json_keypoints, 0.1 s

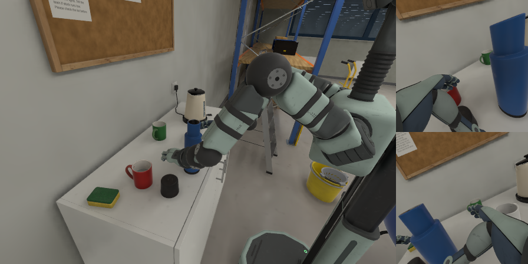R 537 116 174, 26 93 -27, 96 -27 0, 81, tips 13 -31 89, 18 110 89, 3 111 91, -11 111 88. L 531 335 140, 20 -48 -86, -98 -16 -14, 81, tips 13 19 98, 18 -98 99, 4 -99 100, -11 -99 97. Camera 174 779 589, 47 -74 -49, -83 -56 5
{"right": {"points": [506.6, 5.0, 206.6, 488.7, 129.8, 174.5, 585.7, 103.0, 174.3], "thumb": [12.9, -31.1, 88.8], "index": [17.7, 110.5, 89.3], "middle": [3.2, 110.9, 91.3], "ring": [-10.7, 111.1, 88.0]}, "left": {"points": [506.5, 392.5, 242.9, 481.5, 327.4, 133.1, 579.8, 343.0, 147.4], "thumb": [12.9, 19.3, 98.3], "index": [17.5, -97.9, 98.8], "middle": [3.7, -98.8, 100.5], "ring": [-10.5, -98.7, 97.0]}}

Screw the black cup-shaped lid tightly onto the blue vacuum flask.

{"right": {"points": [510.6, 18.9, 186.2, 492.2, 143.8, 154.8, 589.3, 117.5, 154.4], "thumb": [12.6, -31.0, 89.0], "index": [17.7, 111.4, 88.8], "middle": [3.2, 110.3, 91.6], "ring": [-10.6, 111.2, 87.9]}, "left": {"points": [519.6, 388.7, 247.2, 486.4, 340.6, 131.0, 586.0, 346.7, 143.5], "thumb": [12.9, 19.2, 98.3], "index": [17.6, -98.1, 98.3], "middle": [3.7, -98.8, 100.4], "ring": [-10.1, -98.5, 97.6]}}
